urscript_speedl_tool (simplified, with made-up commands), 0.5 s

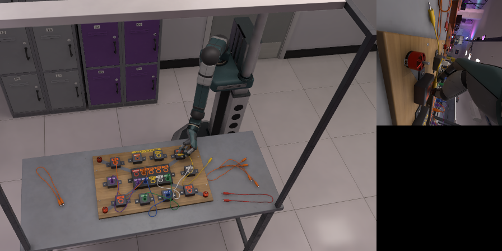R 139 1794 1277, -69 59 -43, 49 -7 -87, 8, tips 15 31 125, 16 63 126, 6 44 72. Base. Camera 1846, 8 77 63, 100 -10 0

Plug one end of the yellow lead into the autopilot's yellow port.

speedl(in_tool([0.008, 0.000, -0.003, 0.00, 0.00, 0.00]), a=5)
rq_move(235)
set_thumb([0.000, 0.000, 0.000])
set_index([0.000, 0.000, 0.000])
set_middle([0.001, 0.001, 0.003])
set_base([0.000, 0.000, 0.000])
